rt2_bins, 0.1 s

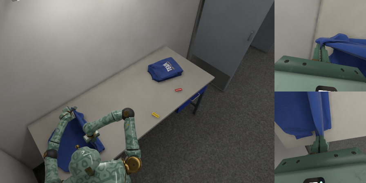R 405 -24 1003, 3 8 -100, 31 -95 -7, 2. L 774 101 995, 76 -11 -64, -65 -21 -73, 4. Base. Camera -288 -160 2342, 60 -21 -77, -36 -93 -3

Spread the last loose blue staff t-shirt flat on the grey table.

0 128 128 126 129 126 128 255 128 127 127 128 128 128 255 128 128 128
